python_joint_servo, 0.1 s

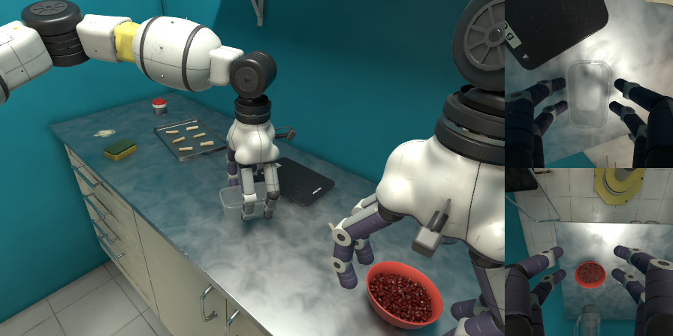R joints 120 54 -99 115 113 -97 -29, 565 -355 203, 0 0 -100, 0 100 0, 112, tips 29 -69 235, 29 68 235, -29 68 235, -29 -69 235. L joints 106 19 -103 88 105 -83 125, 714 65 50, 0 0 -100, -53 -85 0, 105, tips 29 68 234, 29 -62 235, -29 -62 235, -29 63 234. Torso joints 586. Camera 223 -358 577, 63 54 -55, 66 -75 3
right.servo_j([2.101, 0.940, -1.727, 2.002, 1.967, -1.690, -0.509])
right.gripper.move(0.112)
right.move_thumb(0.029, -0.069, 0.235)
right.move_index(0.029, 0.068, 0.235)
right.move_middle(-0.029, 0.068, 0.235)
right.move_ring(-0.029, -0.069, 0.235)
left.servo_j([1.844, 0.324, -1.791, 1.542, 1.832, -1.449, 2.188])
left.gripper.move(0.105)
left.move_thumb(0.029, 0.068, 0.234)
left.move_index(0.029, -0.062, 0.235)
left.move_middle(-0.029, -0.062, 0.235)
left.move_ring(-0.029, 0.063, 0.234)
torso.move(0.586)

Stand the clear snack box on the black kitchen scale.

right.gripper.move(0.096)
right.move_thumb(0.029, -0.064, 0.234)
right.move_index(0.029, 0.062, 0.234)
right.move_middle(-0.029, 0.062, 0.234)
right.move_ring(-0.029, -0.063, 0.234)
left.servo_j([1.844, 0.325, -1.791, 1.544, 1.832, -1.448, 2.189])
left.gripper.move(0.126)
left.move_thumb(0.029, 0.076, 0.234)
left.move_index(0.029, -0.075, 0.235)
left.move_middle(-0.029, -0.075, 0.235)
left.move_ring(-0.029, 0.075, 0.235)
